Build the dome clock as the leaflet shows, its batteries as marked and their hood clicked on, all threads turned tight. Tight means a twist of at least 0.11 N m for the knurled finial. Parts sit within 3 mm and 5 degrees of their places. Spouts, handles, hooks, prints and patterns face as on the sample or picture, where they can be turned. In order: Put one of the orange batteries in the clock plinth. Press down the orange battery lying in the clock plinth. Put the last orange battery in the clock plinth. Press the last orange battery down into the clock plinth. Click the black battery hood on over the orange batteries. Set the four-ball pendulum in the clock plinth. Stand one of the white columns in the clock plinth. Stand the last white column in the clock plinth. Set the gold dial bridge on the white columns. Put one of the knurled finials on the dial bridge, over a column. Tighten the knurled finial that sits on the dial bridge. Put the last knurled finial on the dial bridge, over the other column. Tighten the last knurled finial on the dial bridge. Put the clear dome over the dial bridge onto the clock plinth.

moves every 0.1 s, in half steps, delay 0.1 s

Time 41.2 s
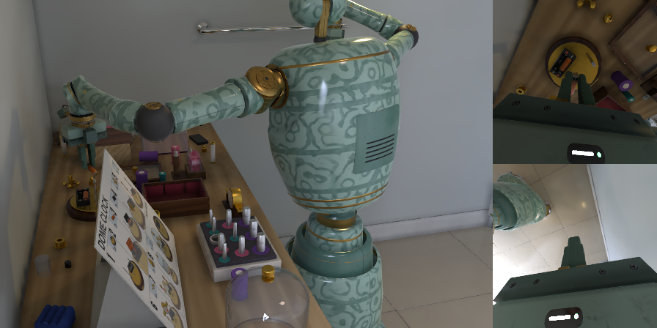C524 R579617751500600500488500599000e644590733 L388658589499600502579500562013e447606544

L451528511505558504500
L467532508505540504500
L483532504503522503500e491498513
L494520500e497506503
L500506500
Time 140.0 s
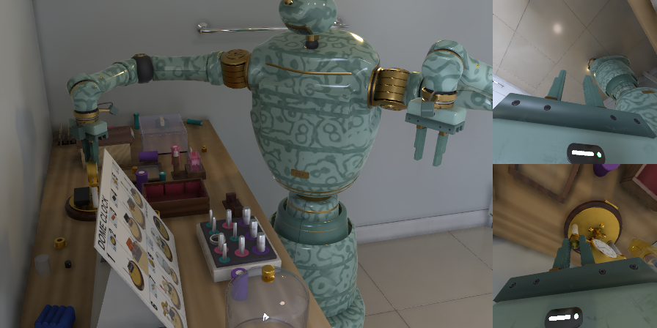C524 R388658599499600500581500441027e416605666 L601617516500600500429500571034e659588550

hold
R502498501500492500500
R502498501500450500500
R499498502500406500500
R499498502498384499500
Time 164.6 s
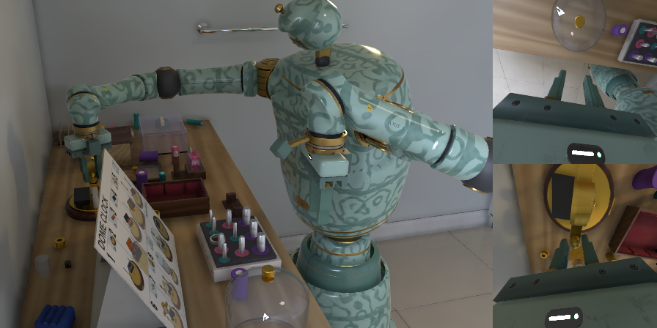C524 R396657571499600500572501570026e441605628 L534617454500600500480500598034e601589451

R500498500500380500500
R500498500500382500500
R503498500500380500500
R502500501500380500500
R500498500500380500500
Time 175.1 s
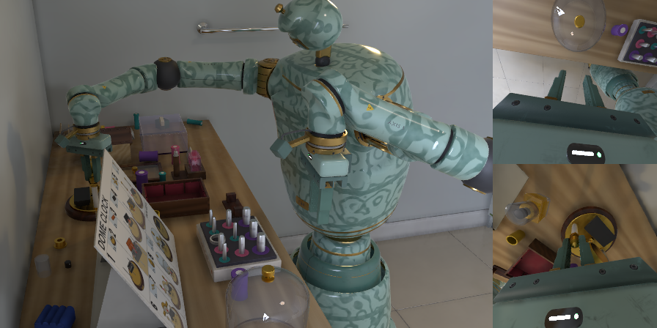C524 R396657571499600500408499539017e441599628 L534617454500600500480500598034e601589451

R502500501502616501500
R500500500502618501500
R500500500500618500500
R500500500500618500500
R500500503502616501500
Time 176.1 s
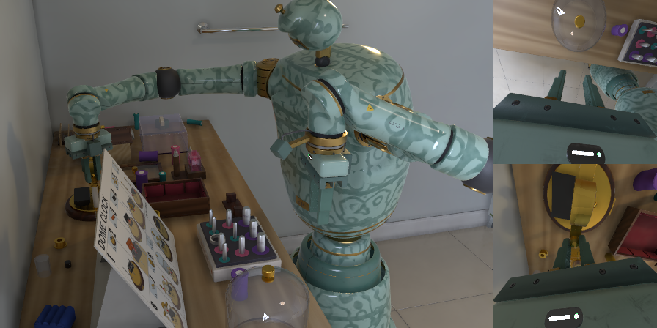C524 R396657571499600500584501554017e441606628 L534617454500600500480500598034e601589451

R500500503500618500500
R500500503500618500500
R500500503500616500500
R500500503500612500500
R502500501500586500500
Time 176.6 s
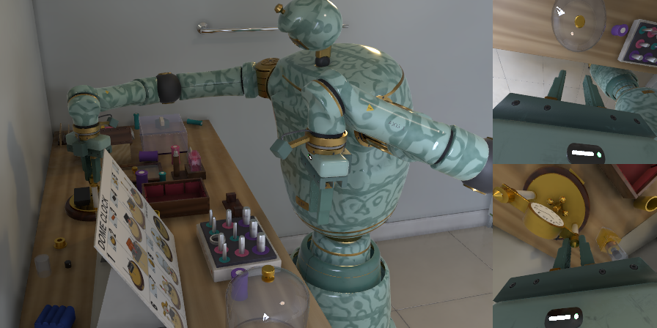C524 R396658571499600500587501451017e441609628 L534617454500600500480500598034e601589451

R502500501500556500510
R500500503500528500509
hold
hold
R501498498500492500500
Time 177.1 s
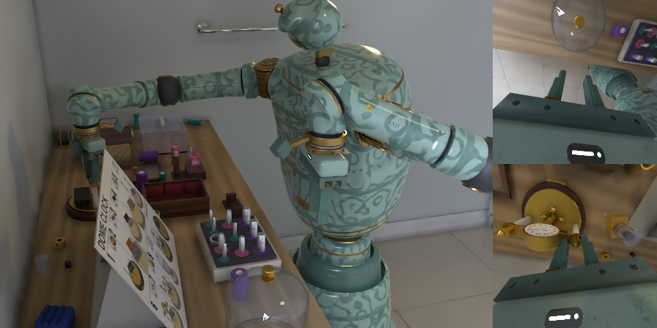C524 R396658571499600500564501423026e441611628 L533617455500600500480500598034e601589451

R501498498500452500500
R500498500500406500500
R502498501500386500500
R502498501500384500500
R500498500500382500500
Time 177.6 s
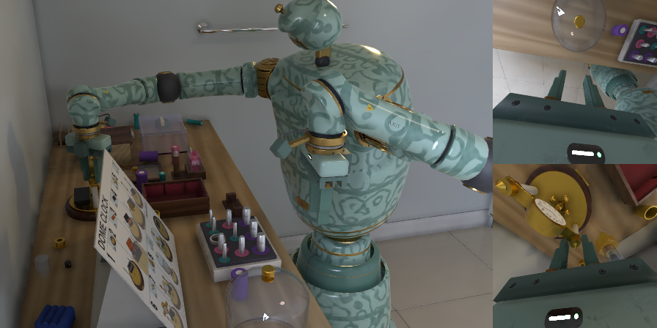C524 R396658571499600500598501481026e441609628 L534617454500600500480500598034e601589451

R500498500500382500500
R502498501500382500500
R502500501500382500500
R500498500500382500500
R500498500500382500500
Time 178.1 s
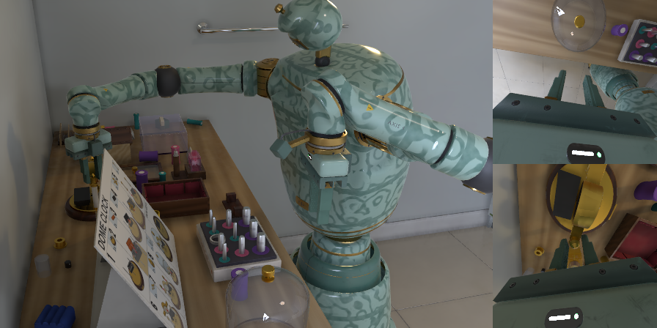C524 R396658571499600501562500578026e441604628 L534617454500600500480500598034e601589451

R502498501500382500500
R502500501500382500500
R500498500500382500500
R500498500498382499500
R502498501498382499500
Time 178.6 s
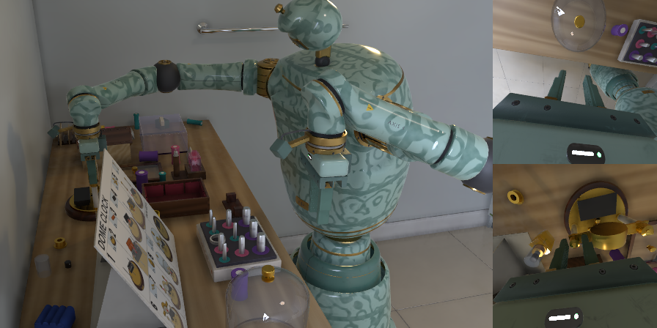C524 R396658571499600501459499591026e441601628 L534617454500600500480500598034e601589451

R502498501500382500500
R502500501500382500500
R501498498500382500500
R500498500500382500500
R502498501500382500500
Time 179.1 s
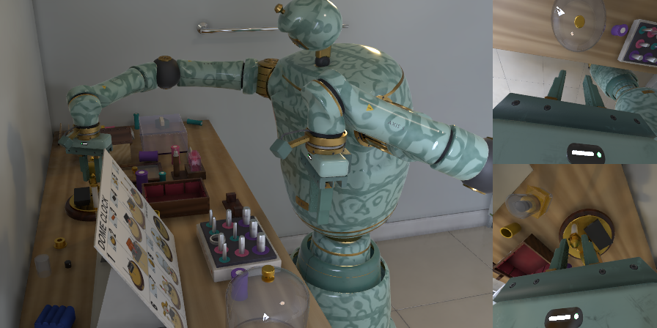C524 R396658571498600500400498505026e441598628 L534617454500600500480500598034e601589451

R502498501500384500500
R500498500500382500500
R500500500501380498500
R500498500500380500500
R502498501500382500500
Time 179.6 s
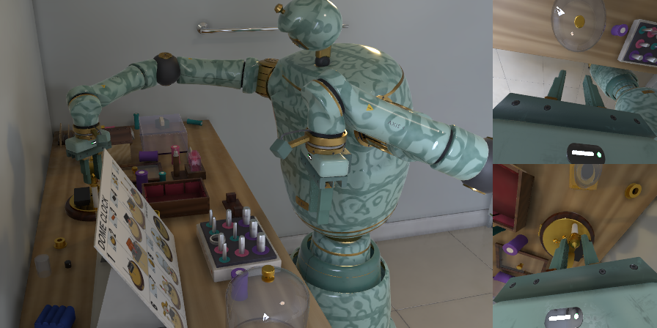C524 R396658571498600501450500413026e441595627 L534617454500600500480500598034e601589451

R502498501501390498500
R500500500500432500500
R500500500500474500500
hold
R502498501
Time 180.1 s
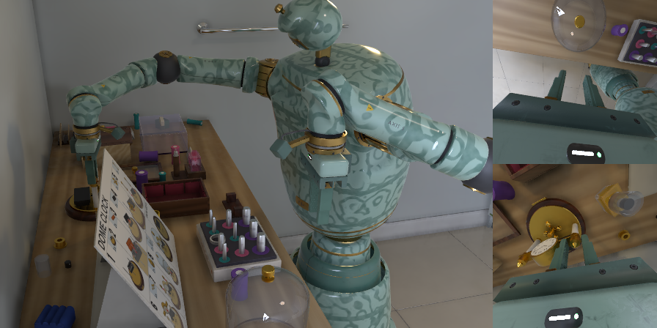C524 R396658571498600501512501401026e441594627 L534617454500600500480500598034e601589451

R503498500500500500474
hold
hold
hold
R500498500500508500500
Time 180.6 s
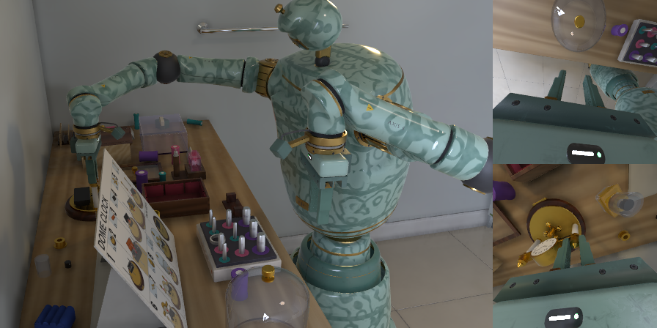C524 R396658571498600501512501401017e441594627 L534617454500600500480500598034e601589451

R500498500500548500500
R500498500500590500500e500514503
R502500501500610500500
R502500501499612502500
R502500501499614502500
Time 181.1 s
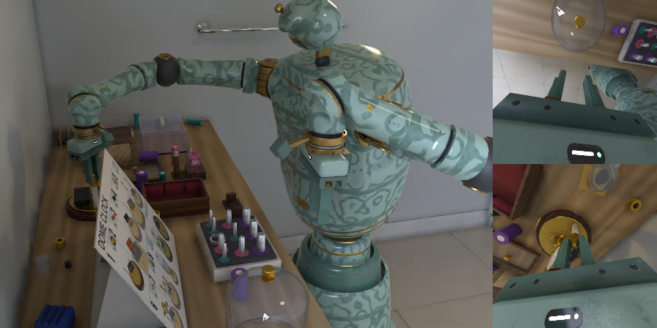C524 R396658571499600501449500414017e441596627 L534617454500600500480500598034e601589451

R502500501500614500500
R502500501500614500500
R502500501499612502500
R502500501499612502500
R502500501500614500500
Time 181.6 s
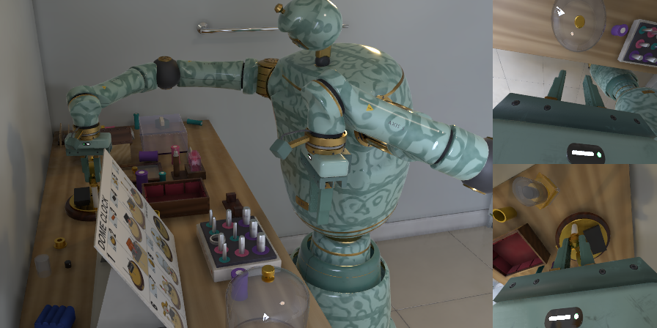C524 R396658571499600500400499502017e441598628 L533617454500600500480500598034e601589451

R502500501500614500500
R502500501500612500500
R502500501500612500500
R502500501500614500500
R502500501500614500500
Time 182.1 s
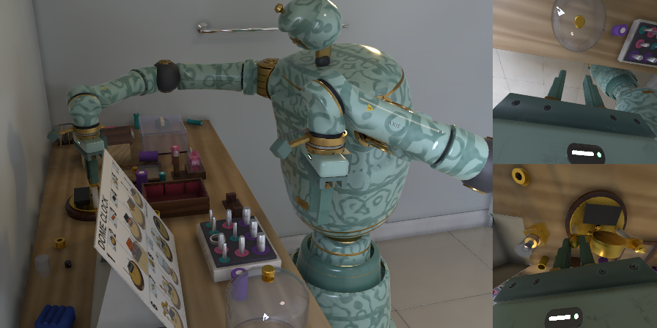C524 R396658571499600500452499588017e441600628 L534617454500600500480500598034e601589451

R502500501500614500500
R502500501500614500500
R502500501500616500500
R502500501500614500500
R502500501500614500500
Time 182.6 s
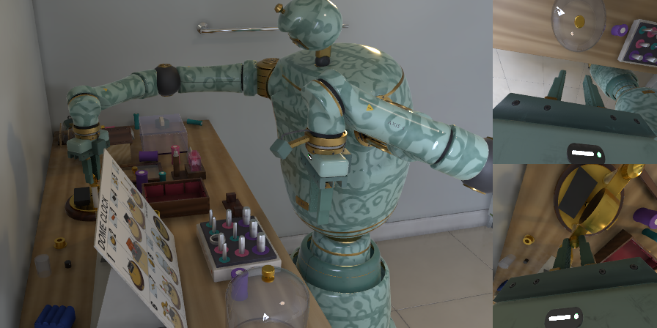C524 R396658571499600500553501585017e441603628 L534617454500600500480500598034e601589451

R502500501500614500500
R502500501500612500500e501522498
R502500501500614500500
R500500500500614500500
R500500500500612500500
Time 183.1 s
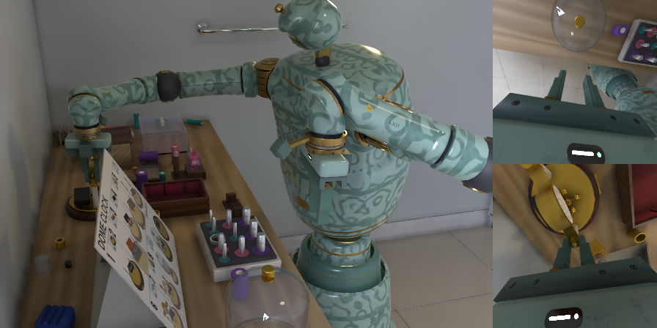C524 R396658571499600500600501496017e441608628 L534617454500600500480500598034e601589451

R500500500500608500500
R500500500500576500500
R500500503500542500500
R500500503500516500500
hold
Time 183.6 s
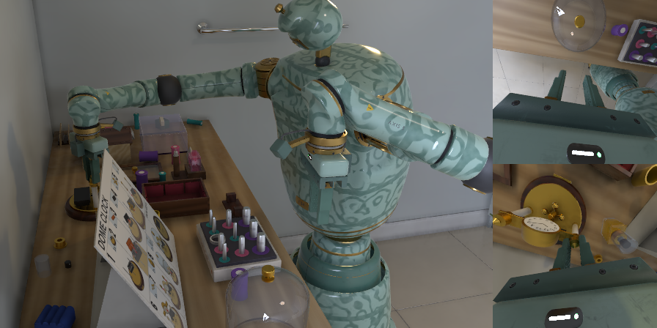C524 R396658571499600500576501435017e441611627 L534617454500600500480500598034e601589451

hold
R500500500500502500510 L487498497500500500514
R500496500500502500509 L473498492500502500500
R500480500 L454510486
R503458503 L439524482500502500500
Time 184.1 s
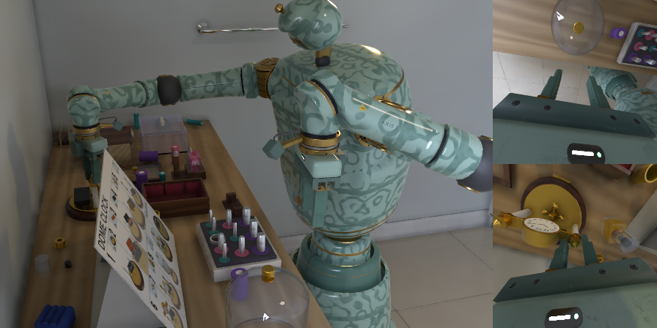C524 R396658571499600500574501433026e441611627 L531617454500600500480500598048e598588451

R508434509500498500500 L430538479500504500500
R517420520500496500500 L430546479
R536420541500494500500 L438548480499502502500
R551428560500492500500 L449548485499502502500
R560434571501492498500 L470542492
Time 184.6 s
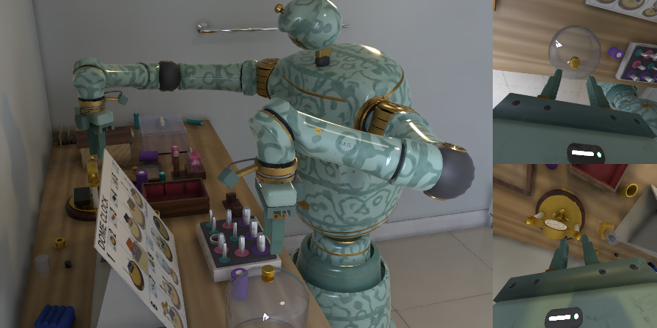C524 R402639577498600500576501436026e441602634 L512629448501600501483500599048e583590449

R563440574500492497500 L487532497
R565444575500490497500 L498516499
R567446579501490498500
R568450580501490498500
R568454580500490497500
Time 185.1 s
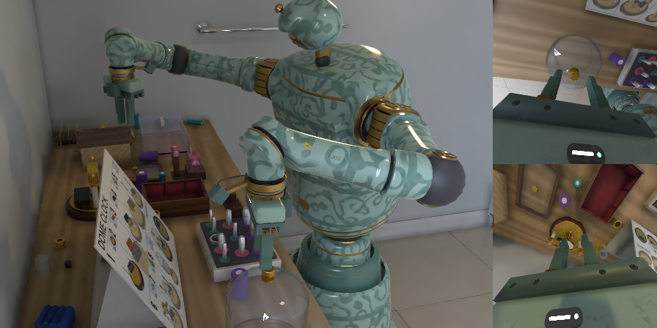C524 R418624597498600500581501442026e446595657 L509635447500600500483500599048e580594448

R568460577500490497500
R563468574501490498500
R551486557503492497500
R534502537
R515506519500498497500
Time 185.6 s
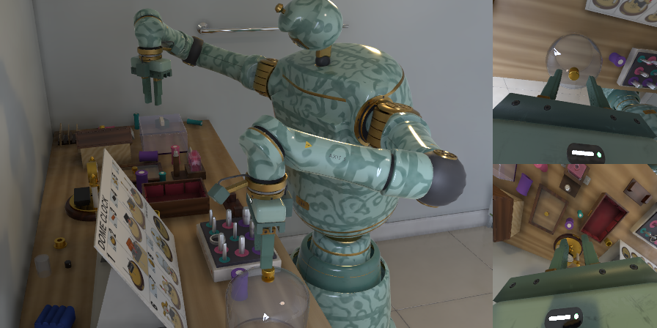C524 R434617614499600500586501449026e456592675 L509634447500600500483500599048e580594448

hold
hold
hold
L509514502
L516528503
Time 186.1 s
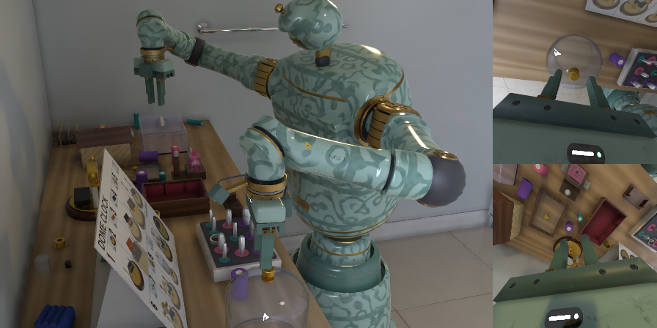C524 R434618616500600499586500449026e458593677 L509635447500600500483500599048e580594448

R503498500 L514536502
L509534502
L504532501
L503528500
L502518501
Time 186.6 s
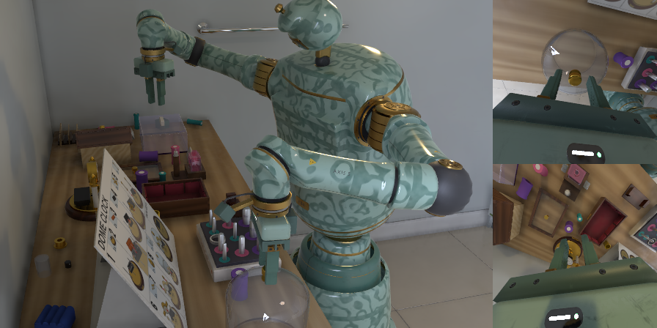C524 R435618616500600500586500449026e458593677 L512644447500600500483500599048e583598448

hold
hold
L500498500500500500460
L500498500500500500460
L502498501499500502464
